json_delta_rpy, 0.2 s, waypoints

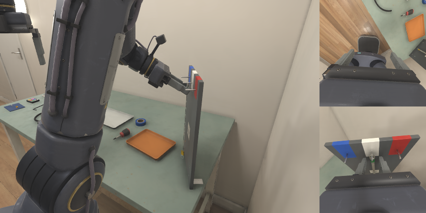R 271 -535 1132, -28 -80 -53, -95 33 0, 38. L 372 -65 1227, 0 0 -100, 0 -100 0, 110. Camera -216 -297 1310, 87 -27 -41, -30 -95 -1

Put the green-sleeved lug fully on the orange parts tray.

{"right": {"position": {"x": -0.9, "y": -2.5, "z": -1.2}, "rotation": {"roll": 0.4, "pitch": -0.3, "yaw": 0.0}, "grip": 0.32}, "left": {"position": {"x": 0.1, "y": 0.1, "z": 0.0}, "rotation": {"roll": 0.0, "pitch": -0.1, "yaw": 0.0}}}
